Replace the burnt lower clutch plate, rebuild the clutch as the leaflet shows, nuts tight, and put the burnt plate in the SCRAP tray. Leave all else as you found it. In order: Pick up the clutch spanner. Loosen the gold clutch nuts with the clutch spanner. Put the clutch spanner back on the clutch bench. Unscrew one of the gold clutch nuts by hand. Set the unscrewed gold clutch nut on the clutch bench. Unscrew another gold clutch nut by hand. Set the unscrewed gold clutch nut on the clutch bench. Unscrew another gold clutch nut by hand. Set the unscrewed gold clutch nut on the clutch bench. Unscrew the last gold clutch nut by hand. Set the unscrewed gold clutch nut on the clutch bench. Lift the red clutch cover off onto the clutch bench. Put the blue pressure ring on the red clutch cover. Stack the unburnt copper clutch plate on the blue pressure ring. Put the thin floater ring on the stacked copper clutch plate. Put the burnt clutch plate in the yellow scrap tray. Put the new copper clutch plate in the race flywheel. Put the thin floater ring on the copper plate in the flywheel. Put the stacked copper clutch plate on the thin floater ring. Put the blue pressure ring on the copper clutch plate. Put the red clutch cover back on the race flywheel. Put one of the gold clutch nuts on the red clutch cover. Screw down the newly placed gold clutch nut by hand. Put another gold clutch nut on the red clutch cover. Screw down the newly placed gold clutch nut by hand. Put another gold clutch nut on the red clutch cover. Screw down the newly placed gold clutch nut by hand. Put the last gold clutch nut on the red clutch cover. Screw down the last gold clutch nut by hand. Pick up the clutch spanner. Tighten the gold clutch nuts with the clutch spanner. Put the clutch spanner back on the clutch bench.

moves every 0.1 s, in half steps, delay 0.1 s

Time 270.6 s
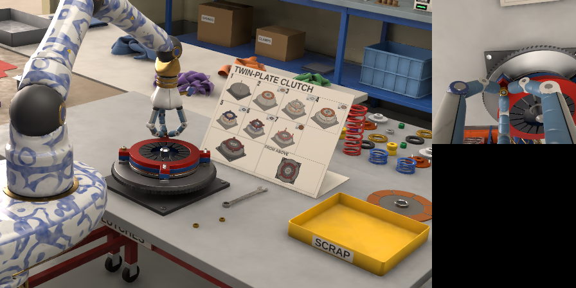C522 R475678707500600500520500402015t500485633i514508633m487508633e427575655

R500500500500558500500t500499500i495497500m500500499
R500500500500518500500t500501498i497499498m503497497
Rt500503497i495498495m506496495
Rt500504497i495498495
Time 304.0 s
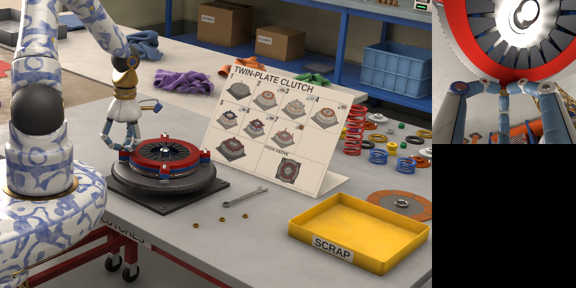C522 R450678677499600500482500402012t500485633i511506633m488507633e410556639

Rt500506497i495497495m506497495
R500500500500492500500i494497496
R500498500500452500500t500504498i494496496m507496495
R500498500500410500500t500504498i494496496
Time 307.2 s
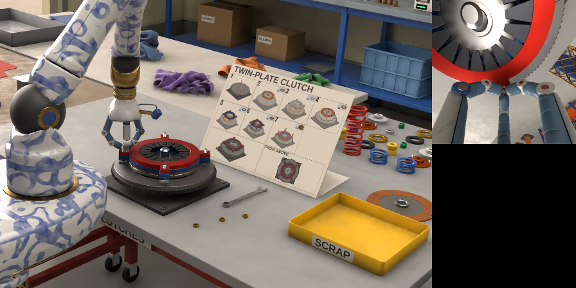C522 R450678677500600500438500421008t500488632i510506631m489506632e457556622

R500498500501432502500
R499494498500474500500
R499492498
R500492500
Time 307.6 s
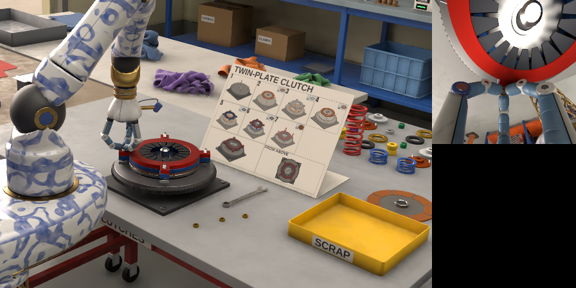C522 R450678677500600500486500401008t500488632i509506632m489506632e462558620

R502492499
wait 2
R499498498t500507494i491496492
R499504498t500505495i493497494m507496495
Rt500502499i497499499m503499499
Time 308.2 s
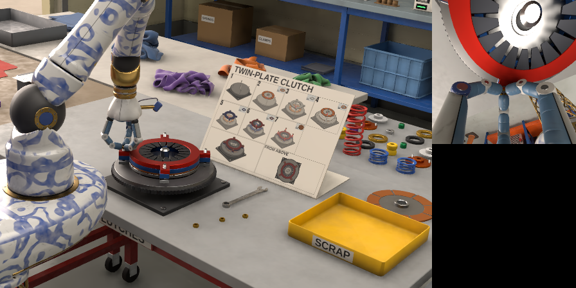C522 R450678677500600500486500401008t500488632i510506632m489506632e462558620

Rt500499501i500500501m500500501
R502502499t500499501i501500501m499501501
Rt500498500i502501500m498501500
R500502500t500498499m498501499
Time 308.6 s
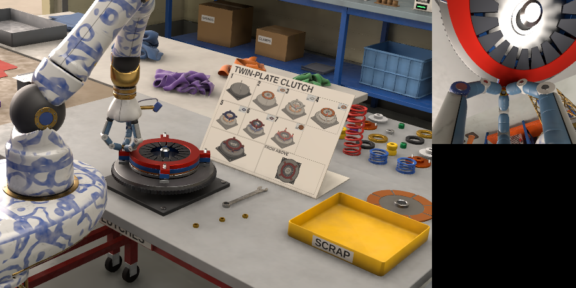C522 R450678677500600500485500401010t500486633i511507633m488507633e462558620

Rt500494500i506503500m495503499
Rt500494500i506503500m495503500
hold
hold
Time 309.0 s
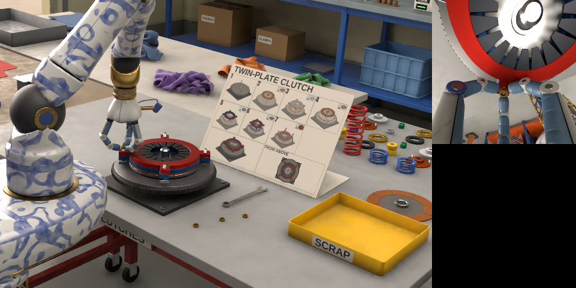C522 R450678677500600500485500401021t500481632i515509633m484509632e462558620

R500500500500508500500
R500500500500546500500
R500500500500588500500
R499498498499610498500
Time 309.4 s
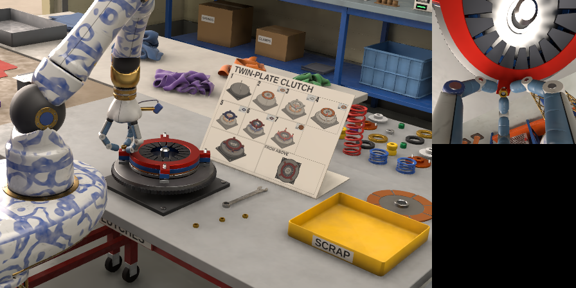C522 R450678677500600500472500404025t500479632i517510633m482510633e461558621

R500498500499616498500
R500498500499614498500
R500500500500614500500t500503501i498498500m503499500
R500500500500614500500t500505501i496497500m505498500
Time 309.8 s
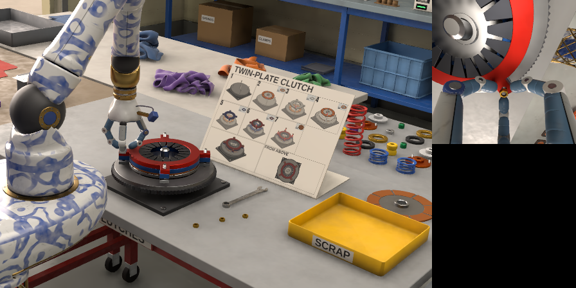C522 R450678677500600500411500455025t500479632i517510633m482510633e453554623

R500498500499616498500t500505500i496498500
R500498500497614500500t500505500i495498500m505497500
R500500500498606501500t500504500i495498500m504497500
R500500500500568500500t500504500i496497500m500499500
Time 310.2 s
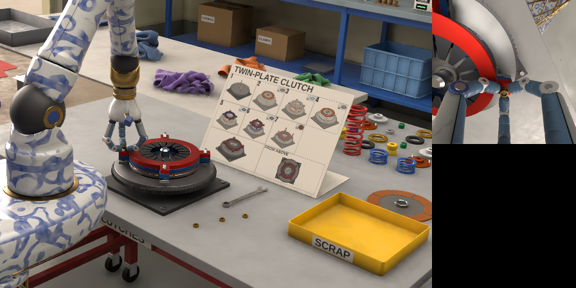C522 R450678677500600500407500536015t500485633i513508633m487508633e446552626

Rt500504500i500500499
Rt500501499i497499498m503498498
Rt500503496i493496495m508496495
R500500500500492500500t500502497i494496496m507496496
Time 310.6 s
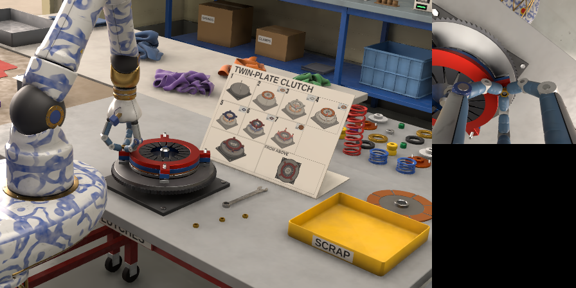C522 R450678677500600500422499562011t500488633i512507633m487507633e444552626

R500500500500454500500t500503497i493496495
R500498500500412500500t500504498i493496495m507497496
R500498500500390500500t500505497i492496495m508497495e525506492
R500498500500384500500t500506497i491495494m509496494
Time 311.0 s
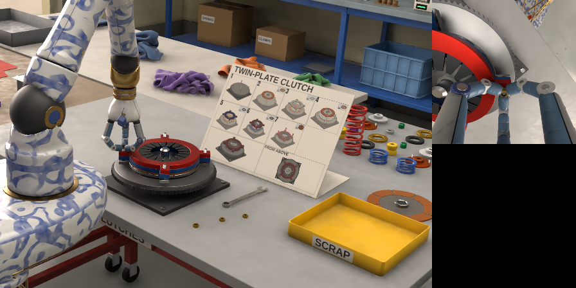C522 R450678677500600500406500534009t500488632i511506632m489506632e446553626

R500500500501384502500t500506496i490495493m510495493
R500500500501386502500t500507496i490494493
R502500499501386502500
R500500500501386502500
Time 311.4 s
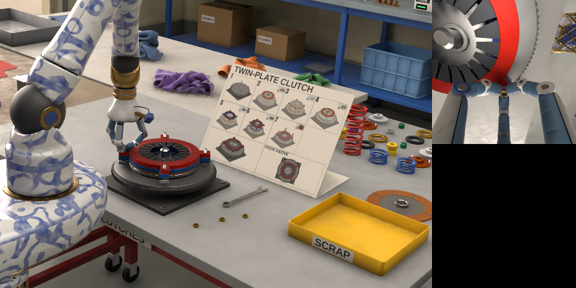C522 R450678677500600500412500453008t500488632i511506632m489506632e453554623

R500500500501386502500
R502498499503394500500
R502496499502432499500
R500494500500474500500
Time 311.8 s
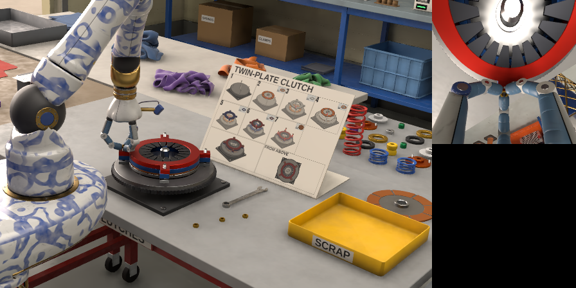C522 R450678677500600500474500403008t500489632i511505632m489506632e461558621

R500494500t500505496i491496494m508495494
R500494500t500504497i493497496m507496496
R500494500
hold
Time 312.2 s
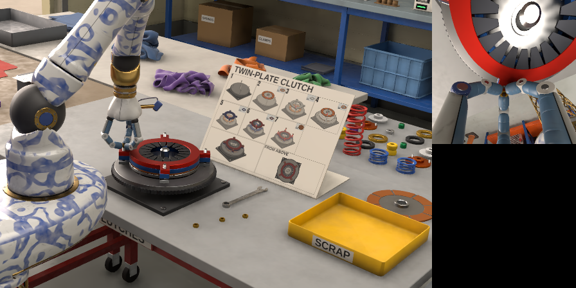C522 R450677677500600500485500401008t500488632i510505632m489506632e462558620

Rm507496495
hold
R499498498
R500484497
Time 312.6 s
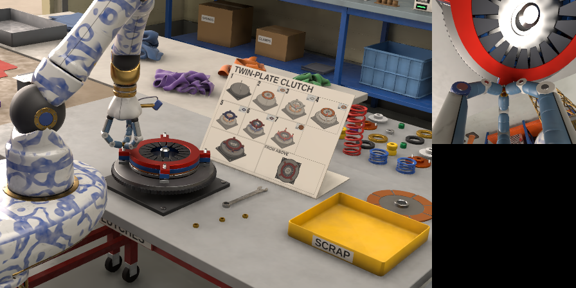C522 R450677677500600500485500401008t500488632i511506632m489506632e462557619

R506468495500506500500
R520468483500532500500
R536478468500564500500
R550490456500590500500t500505497i492496495
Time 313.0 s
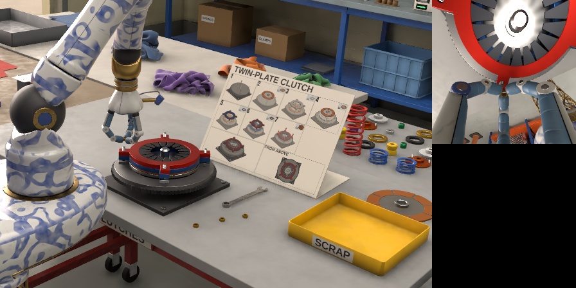C522 R452672676500600500476500403008t500488632i511506632m489506632e460554616

R558498451499602498500t500506497i491496494m509495494
R563502447497606500500t500506496i490495493m510495493
R563502447497606500500t500507496m510494493
R562502446500606500500
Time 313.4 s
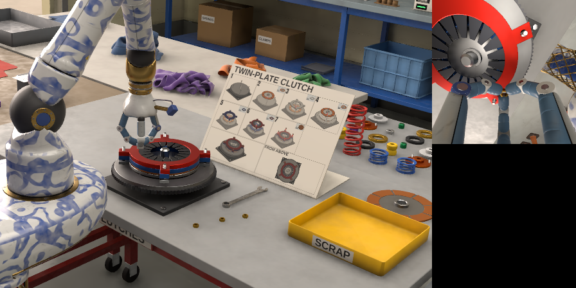C522 R463671665500600500419500442008t500488632i510506632m489506632e456549609

R560502447499606498500
R560504447499606498500
R560504447497606500500
R560508447497606500500
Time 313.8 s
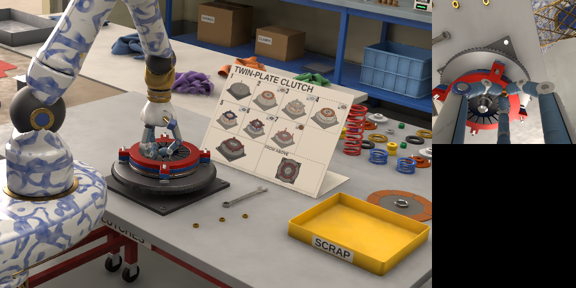C522 R476671654500600501401500516008t500488632i510506632m489505632e454547605

R560512450499606498500
R560518450499606498500
R560524447499606498500
R562536446497606500500
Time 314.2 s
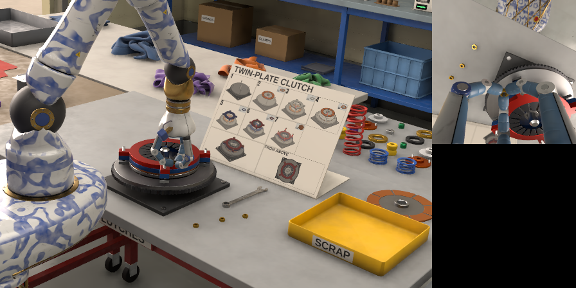C522 R489674643500600500441500580008t500488632i510506632m489505632e455548604

R563544447499606498500
R563550447499604498500
R562554446499604498500
R560556444499606498500
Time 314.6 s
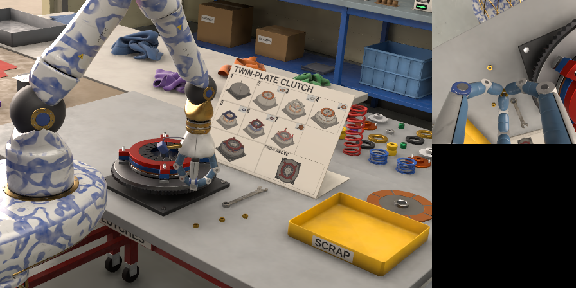C522 R502683631500600500514500599008t500488632i510506632m489505632e463553606

R559554448499604498500
R550554456499590498500
R539552466499570498500
R523544480500540497500
